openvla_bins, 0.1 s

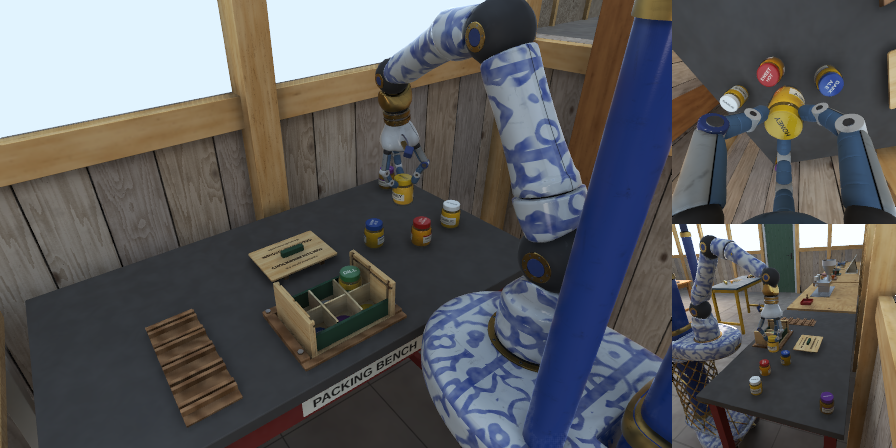R 163 -112 1095, 17 79 59, -91 -10 41, 38, tips 0 -27 146, 24 13 146, -23 13 146. Base. Camera 660, -5 -85 -52

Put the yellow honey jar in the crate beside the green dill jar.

120 137 113 128 128 128 41 128 128 128 128 128 128 128 128 128 128 128 128
